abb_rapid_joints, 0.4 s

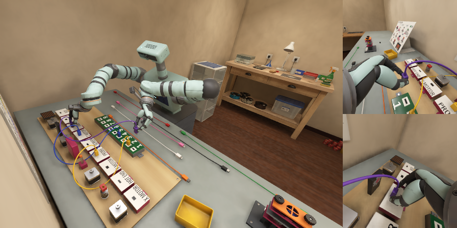R joints 133 19 -114 49 -125 116 -70, 709 -64 59, 37 -2 -93, -3 -100 1, 17, tips 13 18 104, 13 60 105, 6 37 62. L joints 148 81 -111 129 -158 126 -49, 564 288 156, 71 0 -71, 0 -100 0, 5, tips 14 -26 104, 14 -49 106, 6 -38 53. Torso joints 86. Base. Camera 897 719 565, -68 -53 -51, -67 74 12
T_ROB_R: MoveAbsJ [132.6,19.0,-113.6,49.1,-125.3,116.2,-69.9], vmax, fine, tool0;
T_ROB_R: g_MoveTo 17.3;
T_ROB_R: Set_thumb [12.9,18.3,104.4];
T_ROB_R: Set_index [13.0,59.9,105.5];
T_ROB_R: Set_middle [5.5,36.6,61.6];
T_ROB_L: MoveAbsJ [148.0,81.0,-111.4,129.3,-157.8,125.7,-48.9], vmax, fine, tool0;
T_ROB_L: g_MoveTo 4.6;
T_ROB_L: Set_thumb [14.2,-26.3,104.3];
T_ROB_L: Set_index [14.1,-49.4,105.6];
T_ROB_L: Set_middle [5.6,-37.6,52.6];
Set_torso [86.3];
Set_base [0.0,0.0,0.0];

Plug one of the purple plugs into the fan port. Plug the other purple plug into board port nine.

T_ROB_R: MoveAbsJ [133.1,19.7,-113.4,50.5,-125.2,116.4,-69.4], vmax, fine, tool0;
T_ROB_R: g_MoveTo 17.5;
T_ROB_R: Set_thumb [13.1,18.4,104.4];
T_ROB_R: Set_index [13.0,59.4,105.4];
T_ROB_R: Set_middle [5.5,36.7,61.3];
T_ROB_L: MoveAbsJ [143.7,81.5,-106.4,129.3,-160.7,128.9,-51.6], vmax, fine, tool0;
T_ROB_L: g_MoveTo 0.0;
T_ROB_L: Set_thumb [16.3,-40.5,100.0];
T_ROB_L: Set_index [16.0,-34.8,100.0];
T_ROB_L: Set_middle [5.6,-37.1,53.3];
Set_base [0.2,-0.1,0.0];
